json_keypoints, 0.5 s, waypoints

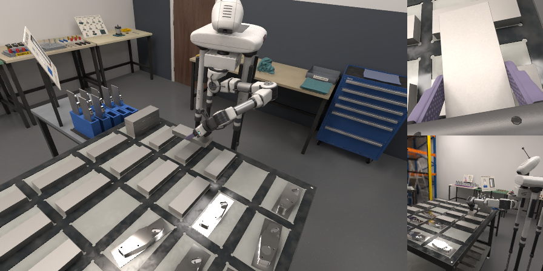R 653 -9 118, -15 -69 -71, -98 21 0, 75. Base. Camera 1590 329 820, -78 -23 -58, -32 94 6
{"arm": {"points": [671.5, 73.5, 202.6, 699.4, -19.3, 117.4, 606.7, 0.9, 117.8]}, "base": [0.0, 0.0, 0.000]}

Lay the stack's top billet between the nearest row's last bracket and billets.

{"arm": {"points": [661.0, 210.6, 184.7, 731.7, 148.0, 99.4, 653.0, 116.2, 99.7]}}
